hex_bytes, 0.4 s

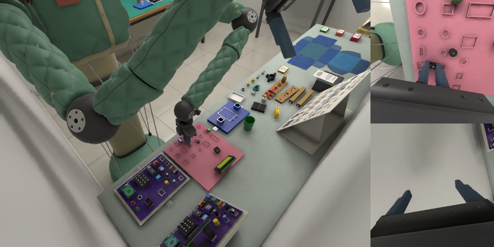R 191 157 306, 28 57 -77, -33 81 48, 110. L -42 838 609, 0 100 0, 54 0 -84, 16. Camera 1649, -5 76 65, 100 6 0

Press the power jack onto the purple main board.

8008008008008008000007338EE5B58047F47C2FED
